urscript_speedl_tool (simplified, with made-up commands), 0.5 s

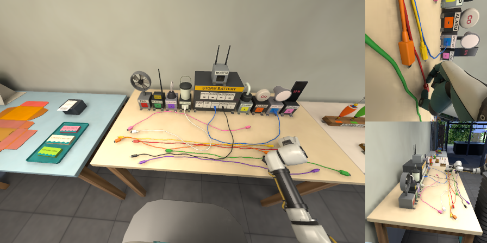R 562 579 318, 73 68 -6, 8 0 100, 8, tips 17 31 106, 18 63 108, 7 44 74, -10 40 66, -22 39 59. Base. Camera 583, -1 74 68, 100 1 0

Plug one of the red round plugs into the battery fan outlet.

speedl(in_tool([0.000, 0.001, 0.000, 0.00, 0.00, 0.00]), a=5)
rq_move(253)
set_thumb([-0.001, 0.010, 0.000])
set_index([-0.001, -0.013, 0.000])
set_middle([0.000, 0.000, 0.000])
set_ring([0.000, 0.000, 0.000])
set_little([0.000, 0.000, 0.000])
set_base([0.000, 0.000, 0.000])
